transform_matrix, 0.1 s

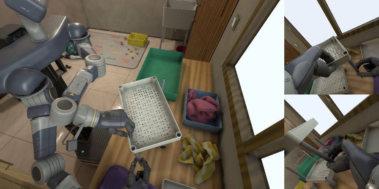R 523 -370 173, -6 99 -13, 99 7 9, 13, tips 15 33 125, 24 61 125, 6 61 126, -10 40 66, -22 39 59. L 473 -309 306, 41 -1 -91, -88 -28 -39, 0, tips 15 -39 124, 23 -52 124, 6 -50 124, -10 -43 56, -22 -42 51. Base. Camera 547 -509 788, -7 64 -76, 99 12 1
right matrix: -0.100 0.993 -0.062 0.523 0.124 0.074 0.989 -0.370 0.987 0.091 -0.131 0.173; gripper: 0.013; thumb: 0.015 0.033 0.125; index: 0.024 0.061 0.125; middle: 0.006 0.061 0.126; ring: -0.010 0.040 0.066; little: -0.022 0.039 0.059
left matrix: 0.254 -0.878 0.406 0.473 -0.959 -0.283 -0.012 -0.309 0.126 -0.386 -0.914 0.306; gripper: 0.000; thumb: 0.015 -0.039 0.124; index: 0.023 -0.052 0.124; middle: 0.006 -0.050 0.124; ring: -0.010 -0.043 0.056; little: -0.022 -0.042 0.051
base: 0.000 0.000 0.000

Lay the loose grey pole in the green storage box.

right matrix: -0.100 0.993 -0.062 0.522 0.124 0.074 0.989 -0.370 0.987 0.091 -0.131 0.174; gripper: 0.000; thumb: 0.015 0.033 0.124; index: 0.024 0.056 0.125; middle: 0.006 0.061 0.125; ring: -0.010 0.040 0.065; little: -0.021 0.039 0.059
left matrix: 0.254 -0.877 0.407 0.473 -0.959 -0.283 -0.010 -0.309 0.124 -0.388 -0.913 0.306; thumb: 0.014 -0.069 0.109; index: 0.020 -0.038 0.118; middle: 0.004 -0.035 0.113; little: -0.021 -0.042 0.050
